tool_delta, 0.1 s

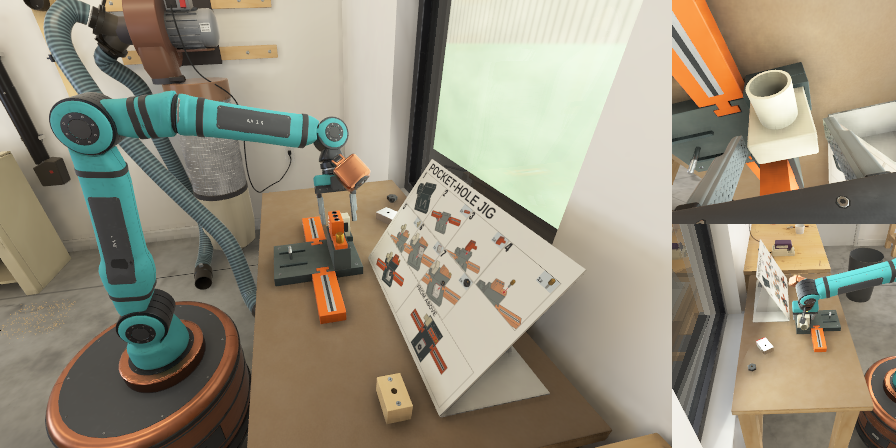R -7 421 752, 8 90 -42, 98 0 18, 74. Camera 512, -2 50 86, 100 4 0

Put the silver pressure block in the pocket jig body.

R500500496
